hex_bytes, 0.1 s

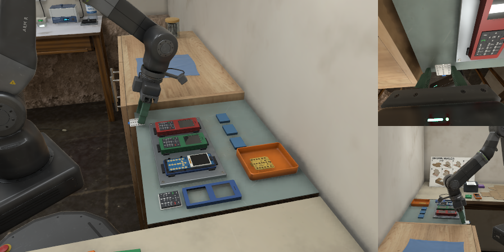R -149 449 744, -32 94 -7, 21 0 -98, 50. Camera 469, -1 55 83, 100 1 0

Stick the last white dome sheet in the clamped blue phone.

7D38057FF7FD7187FF8AC
